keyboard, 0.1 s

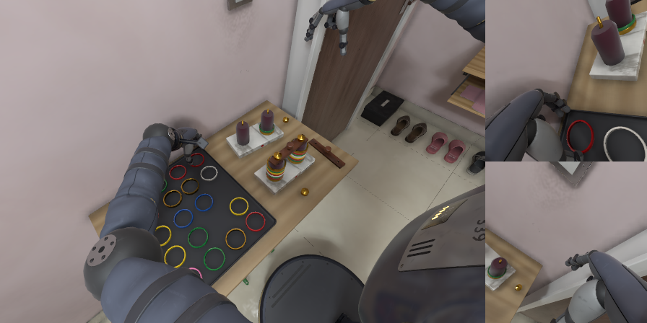R 226 322 630, 0 100 0, -65 0 76, 96, tips 15 -12 123, 24 105 124, 6 106 125, -10 40 66, -22 39 60. L -185 593 457, 0 100 2, -16 2 -99, 64, tips 15 -7 124, 24 -86 125, 7 -86 125, -10 -40 66, -21 -39 59. Base. Camera 645, -3 82 57, 100 3 0

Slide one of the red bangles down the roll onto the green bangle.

L> a1 f7 w1
